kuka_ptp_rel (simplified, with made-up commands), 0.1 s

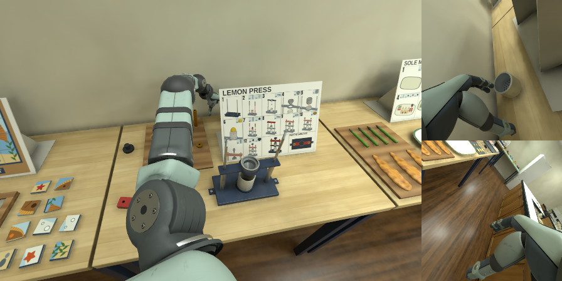R joints 167 22 31 129 52 -9 19, 444 -220 1112, 0 0 -100, 91 -42 0, 81, tips 13 -8 103, 20 86 105, 5 88 106, -9 34 55. L joints 123 64 -31 44 -34 -31 -28, 417 722 931, -1 1 -100, -97 -24 0, 75, tips 13 4 104, 20 -83 105, 6 -83 105, -8 -34 55. Torso joints 748. Base. Head 65 46. Camera 87 75 1482, 29 63 -73, 91 -42 0

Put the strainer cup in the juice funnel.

L: PTP_REL {A1 -0.58, A2 -0.16, A3 0.70, A4 -0.26, A5 0.26, A6 -0.07, A7 0.13}
L: GRIP(74.7)
